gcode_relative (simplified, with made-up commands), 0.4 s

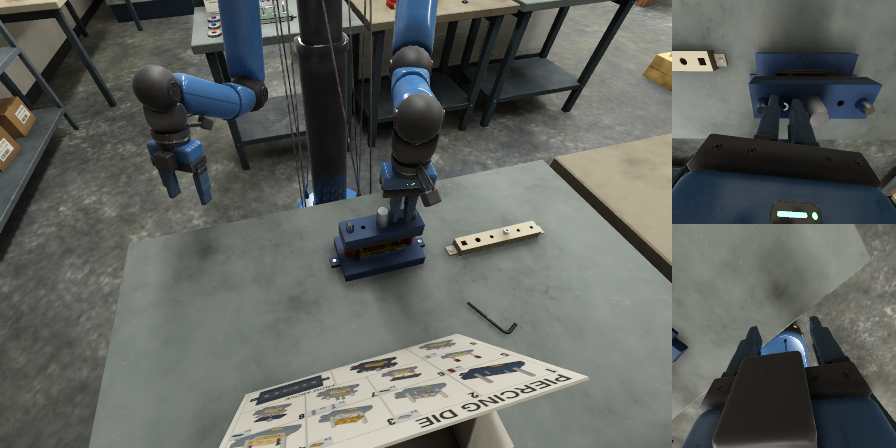R 431 -418 151, 18 -10 -98, -50 -87 0, 70. L 591 16 136, 1 1 -100, -17 -99 -1, 17. Base. Camera 996 -209 645, -62 13 -77, 24 97 -3

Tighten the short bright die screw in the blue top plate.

T2 G91 G1 X0.4 Y-0.6 Z4.4 A-0.3 B-0.3 C8.1 S17.5
